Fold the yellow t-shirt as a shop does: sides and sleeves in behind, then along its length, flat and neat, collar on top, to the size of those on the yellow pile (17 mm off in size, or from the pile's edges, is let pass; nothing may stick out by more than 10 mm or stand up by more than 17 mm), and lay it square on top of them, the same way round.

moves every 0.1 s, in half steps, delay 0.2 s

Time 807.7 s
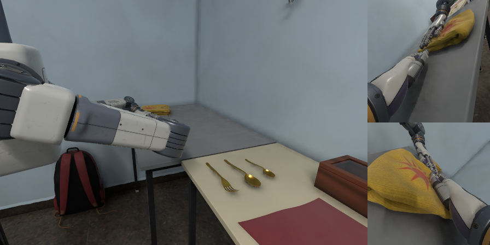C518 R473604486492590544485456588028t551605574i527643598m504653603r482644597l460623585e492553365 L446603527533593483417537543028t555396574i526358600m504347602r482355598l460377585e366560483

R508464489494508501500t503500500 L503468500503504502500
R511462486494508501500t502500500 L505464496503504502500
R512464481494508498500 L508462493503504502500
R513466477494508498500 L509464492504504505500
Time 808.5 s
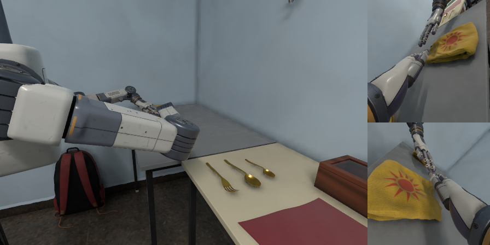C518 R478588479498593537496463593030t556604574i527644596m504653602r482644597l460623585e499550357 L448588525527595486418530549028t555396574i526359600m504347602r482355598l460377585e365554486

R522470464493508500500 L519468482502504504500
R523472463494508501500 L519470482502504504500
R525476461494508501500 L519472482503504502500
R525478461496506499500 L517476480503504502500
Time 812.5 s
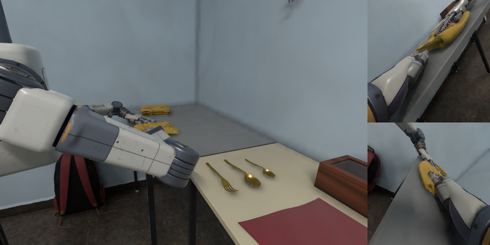C518 R460607468489588546480452586030t556604574i527644596m504653602r482644597l460623585e496564348 L436608521540591488413542525028t555396574i526359600m504347602r482355598l460377585e343566476

Rt499500500 L504500488i501498497e492496501
Rt501499500 L504502488e490496500
Rt500499500 L505502486
Rl499499501 L507500488i502498496
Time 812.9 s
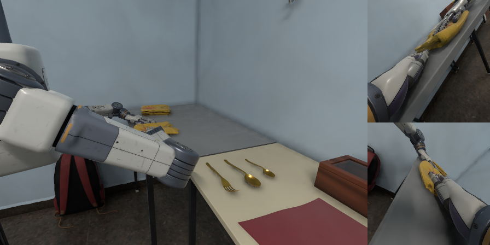C518 R460608468489588547480452586029t555604574i527644596m504653602r482644597l460623584e496564348 L437608519540591488413542525028t555396574i526359600m504347602r482355598l460377585e342566475

L506500489i502498496
Rt500500501 L506502489i502498495
Rt499500501 L504500491
L504500491i500498496
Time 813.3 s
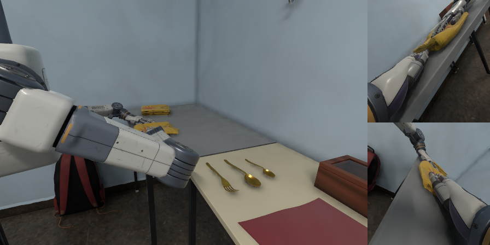C518 R460608468489588546480452586030t555604574i527644596m504653602r482644597l460623584e496564348 L438608516540591488413542525028t555396574i527358599m504347602r482355598l460377585e341566475

Rt501500501l500499501 L504500491i499499500
L503500492i499500502
Rl501500502 L502500494
L502500497
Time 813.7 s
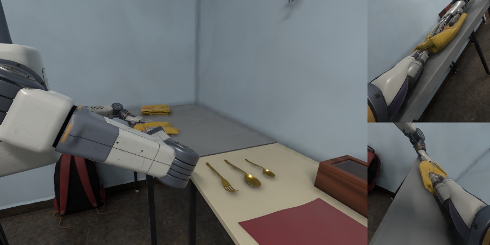C518 R460608468489588547480452586030t555604575i527644596m504653602r482644597l459623585e496564348 L439609514540591488413542526030t555396574i527355595m504347602r482355598l460377585e340566474

R500492500
R499480502
R499472504
R498468506t500500499l500500499
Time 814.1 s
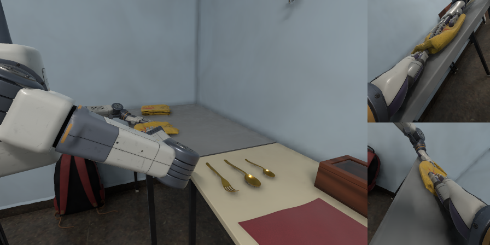C518 R460606468489588546480452586030t556604575i527644596m504653602r482644597l460623586e496563348 L439608513540591488413542525029t555396574i527356597m504347602r482355598l460377585e340566474

R496468509l500501499
R495470514
R492474517
R492480517498500499500l500499500
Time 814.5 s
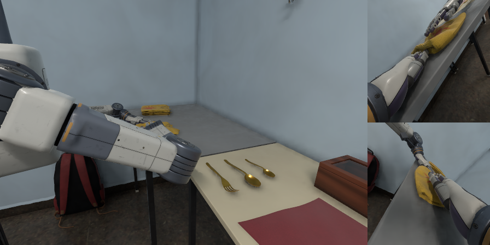C518 R459601469489588546480452586030t555604574i527644596m504653602r482644597l460623586e497561349 L439608513540591488413542525029t555396574i527356597m504347602r482355598l460377585e340566474

R492486517
R492490517
R491494518
R492498517
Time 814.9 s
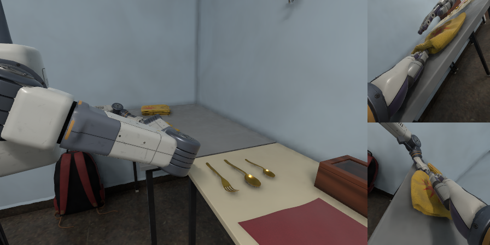C518 R457596473490588546480453586030t556604574i527644596m504653602r482644597l460622585e497559353 L439608513540591488413542525029t555396574i527356597m504347602r482355598l460377585e340566474

R495502514
R496504512
R498506509499500502500
R498508506
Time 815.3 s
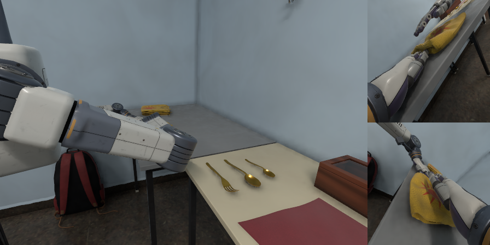C518 R456596476490588546480453586030t556604574i527644596m504653602r482644597l460623585e495558357 L439608513540591488413542526029t555396574i527356597m504347602r482355598l460377585e340566474

R498512503
R499518502
R500520500
R501520498
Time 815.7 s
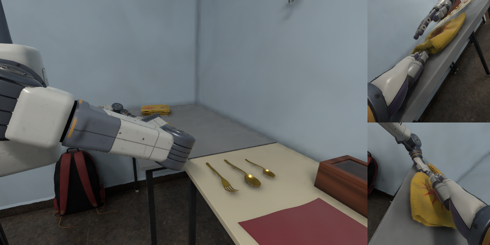C518 R455598478489589545480454586030t556604574i527644596m504653602r482644597l460623585e494558358 L439608513540591488413542526029t555396574i527356597m504347602r482355598l460377585e340566474

R501520498
R502520497
R501518496
R502516497
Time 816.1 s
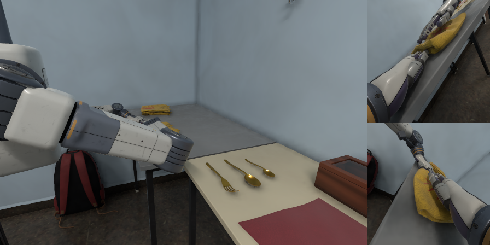C518 R455602478489589545480454586030t556604574i527644596m504653602r482644597l460623585e493561358 L439608513540591488413542525029t555396574i527356597m504347602r482355598l460377585e340566474

R501514498
R501512498
R500510497
R501510498
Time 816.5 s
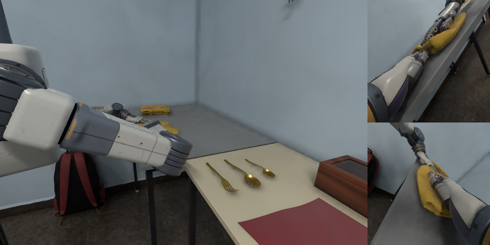C518 R456605477489589545480453586030t556604574i527644596m504653602r482644597l460623585e492562357 L439608513540591488413542526029t555396574i527356597m504347602r482355598l460377585e340566474

R501508498
R500506500
R500506500m500500501
R500506500498500499500
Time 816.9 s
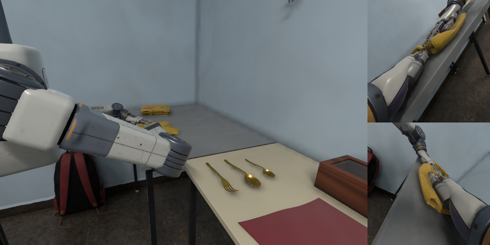C518 R456607477489588545480453586030t556604574i527644596m504653601r482644597l460623585e492563357 L439608513540591488413542525029t555396574i527356597m504347602r482355598l460377585e340566474

hold
Ri500499501
Rt499500501
Rm500498502
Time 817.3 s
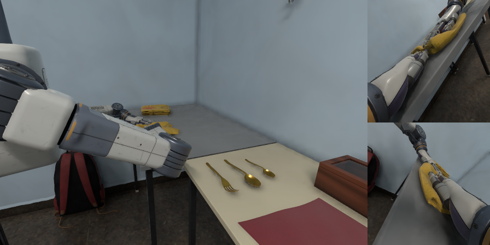C518 R456608477489589545480454586030t555604574i527644596m504654601r482645597l460623585e492563357 L439608513540591488413542525029t555396574i527356597m504347602r482355598l460377585e340566474

Rr500500501
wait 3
Ri500499501
hold
Rt499501500
hold
Rt498501499r500500499
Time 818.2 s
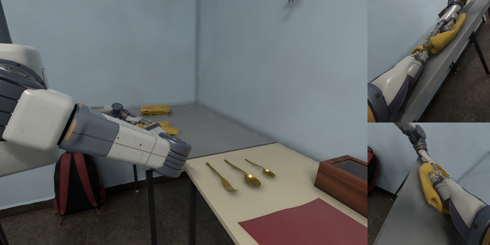C518 R456608477489589545480454586030t555604575i527643597m504653602r482645598l460623585e492563357 L439608513540591488413542525029t555396574i527356597m504347602r482355598l460377585e340566474

hold
hold
hold
Rt501499500r500500501
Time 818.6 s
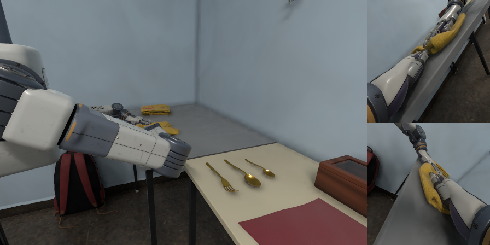C518 R456608477489589545480454586029t553605574i527643597m504653602r482645597l460623585e492563357 L439608513540591488413542525029t555396574i527356597m504347602r482355598l460377585e340566474

hold
Rt500500501
Rt497501501
hold
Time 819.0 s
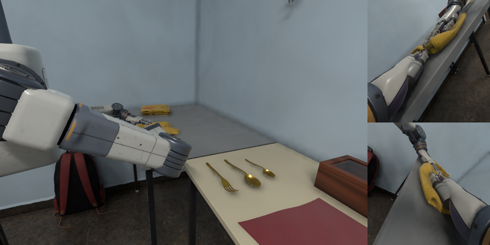C518 R456608477489589545480454586029t553604574i527643597m504653602r482645597l460623585e492563357 L439608513540591488413542525029t555396574i527356597m504347602r482355598l460377585e340566474

Rt498500500
hold
Rr500499500
Ri500499501
Rr500499500
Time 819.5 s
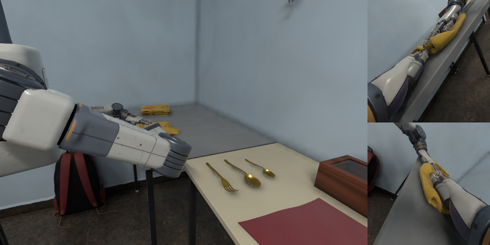C518 R456608477489589545480454586029t551605574i527643597m504653602r482645597l460623585e492563357 L439608513540591488413542525029t555396574i527356597m504347602r482355598l460377585e340566474

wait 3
Rr500500501
Ri500500501
hold
hold
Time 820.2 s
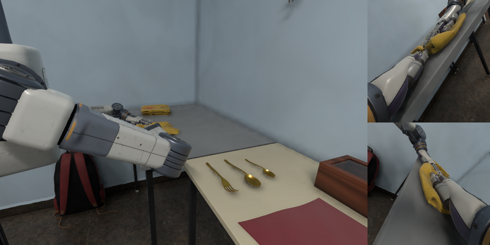C518 R456608477489589545480454586029t551605574i527643597m504653602r482645597l460623585e492563357 L439608513540591488413542525029t555396574i527356597m504347602r482355598l460377585e340566474

hold
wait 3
Ri500499500
hold
Ri500500499
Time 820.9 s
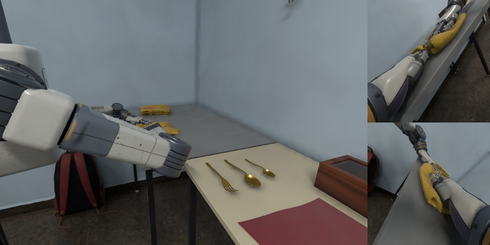C518 R456608477489589545480454586029t551605574i527644597m504653602r482645598l460623585e492563357 L439608513540591488413542525029t555396574i527356597m504347602r482355598l460377585e340566474

hold
hold
Rr500500499
hold
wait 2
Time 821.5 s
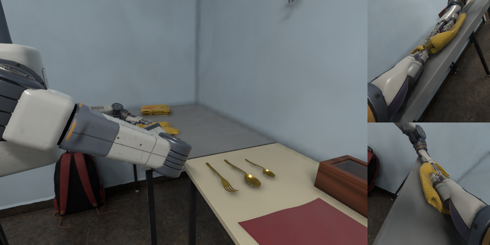C518 R456608477489589545480454586029t551605574i527644596m504653602r482645597l460623585e492563357 L439608513540591488413542525029t555396574i527356597m504347602r482355598l460377585e340566474

Ri500499501r500500501
hold
hold
hold
Ri500500501
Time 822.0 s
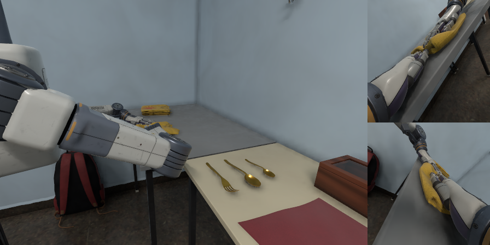C518 R456608477489589545480454586029t551605574i527643596m504653602r482645597l460623585e492563357 L439608513540591488413542525029t555396574i527356597m504347602r482355598l460377585e340566474

hold
hold
hold
Ri500499501m500498502
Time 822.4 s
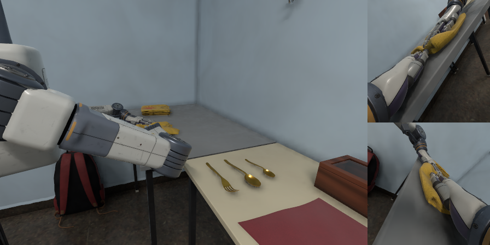C518 R456608477489589545480454586028t551605574i527643597m504653602r482645597l460623585e492563357 L439608513540591488413542525029t555396574i527356597m504347602r482355598l460377585e340566474

hold
Ri500499501
Rm500499501
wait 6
L498500503
R500502500m500499501 L497500508
R501494498i500499500 L495496514
R503484500 L494492518
R506478502m500500501 L493486520
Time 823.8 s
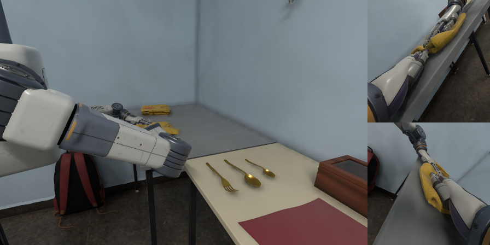C518 R456607477489589545480454586028t551605574i527643597m504653602r482645597l460623585e492562357 L438608514540591488413542526029t555396574i527356597m504347602r482355598l460377585e340566475

R508474503t502500500i500501499m500501500 L492480517
R511474506t504499500i500501500m500501499 L492476511
R517474508503498500500t503500500i500501500e517464508 L490476503501502498500
R521478508t503499500 L489476494
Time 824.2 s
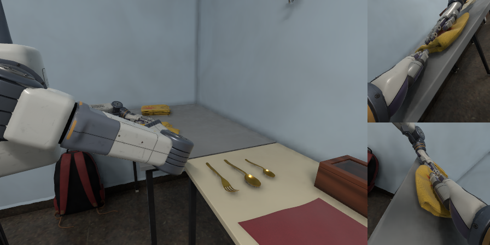C518 R457603477489589545480454587028t551605574i527643597m504653603r482645597l460623585e493560357 L437606518540591488413542526029t555396574i527356597m504347602r482355598l460377585e341565476

R526478509m500499500 L487474490500504500500
R529482512m500499500 L481474486
R532486511500498500500m500503496 L476478482500504500500
R533490513m500505494 L473480477498504499500e462476497
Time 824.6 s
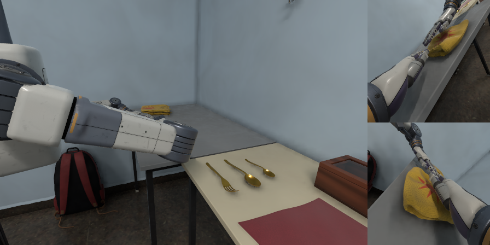C518 R462598479489588546479453586028t556604574i527644597m504649607r482645597l460623585e497550360 L434599517540591487414542528029t555396574i527356597m504347602r482355598l460377585e336561476

R534494515500498500500 L471484473498504499500
R532498514 L469488471500504500500
R536498512 L470494470500504500500
R536500509m500499500 L471498468500504500500
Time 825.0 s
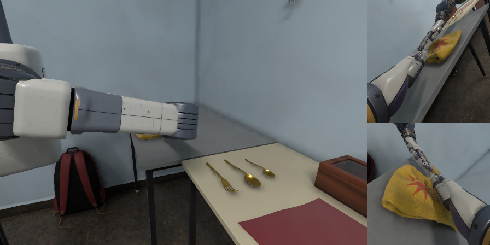C518 R468596481488588546478453585028t556604574i527644597m504650606r482645597l460623585e499539364 L429596512540590486414543529029t555396574i527356597m504347602r482355598l460377585e330557475

R533504510m500503496e478464529 L471500468498506499500
R524510508e486496519 L477504470
R518510506500498500500e490502510 L482506474499504502500
R514508505 L486508479499504502500
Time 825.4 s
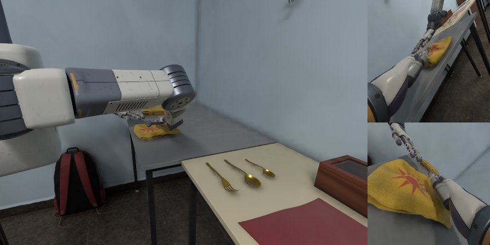C518 R476596484488588546478453585028t556604574i527644597m504649608r482645597l460623585e494522374 L422595505540590485416543533029t555396574i527356597m504347602r482355598l460377585e321554471

R509510504 L489508484500504500500
R506510502500500500500 L494510488
R504510501m500499500e502518497 L499510492500502500500
R503514500m500503496 L499516494
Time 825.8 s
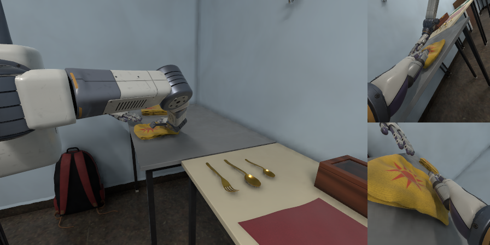C518 R479598485488588546477453585028t556604574i527644597m504650606r482645597l460623585e492522376 L419596500540590484417543535029t555396574i527356597m504347602r482355598l460377585e318554470

R503520500 L501520496
R499524502 L501522498
R499522502e498526499 L500522500
R500518500e501524496 L501520498
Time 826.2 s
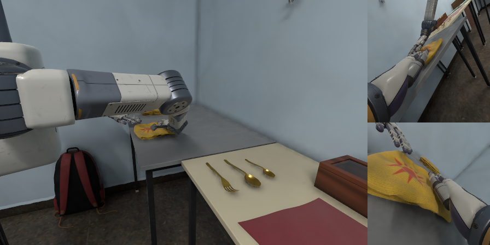C518 R479602485488588546477453585028t556604574i527644597m504650607r482645597l460623585e492527376 L419600499540590484417543535029t555396574i527356597m504347602r482355598l460377585e319556469

R501516498e500518497 L502516497
R500514500e498518499 L501514498
R500514500 L500514497
R500510500t499500500 L500510497
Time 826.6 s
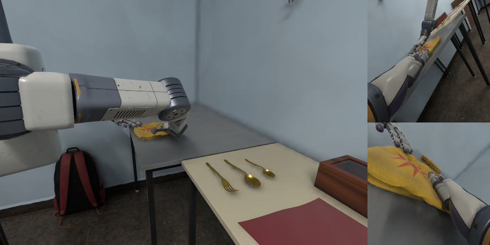C518 R479606485488588546477452585028t556604574i527644597m504650606r482645597l460623585e492531375 L420604499540590483417543535029t555396574i527356597m504347602r482355598l460377585e320559468

R500510500 L501510498
R500510500e501516496 L501508498
R500510500m500499500e502518494 L500506500
Rm500503495
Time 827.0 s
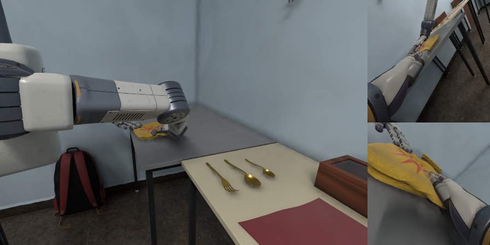C518 R479607485488588546477452585028t554604574i527644597m504650606r482645597l460623585e491533375 L420606498540590483417543535029t555396574i527356597m504347602r482355598l460377585e320560467

Rm500504494 Lm500500501
Rm500506492 Lr500500499
Rm500501497
Rm500500499
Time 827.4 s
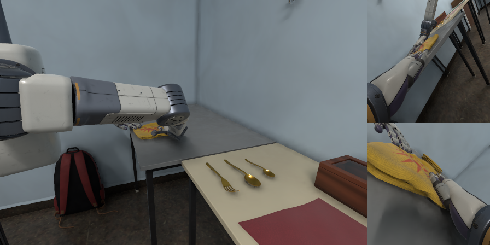C518 R479607485487588546477453585028t554604574i527644597m504651605r482645597l460623585e492534374 L419607498540590483417543535030t555396574i527356597m504346601r482355598l460377585e320560467

Rt501499501
Rm500500499 Lr500500501
Rt500500501m500505493 Lm500501501
Rt499500501m500506492
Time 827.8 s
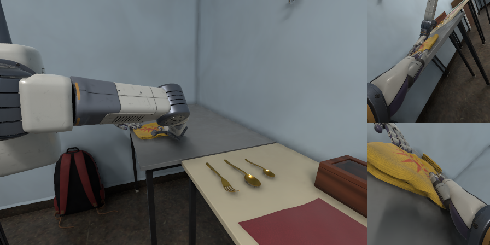C518 R479607485487588546477453585028t554604574i527644597m504650607r482645597l460623585e492534374 L419607498540590483417543535030t555396574i527356597m504346602r482355597l460377585e320560467

Rt498500500m500506491
Rt498500500m500501498 Lr500500499
Rt498500500 Lm501501501
Rm500499500 Lr501500500
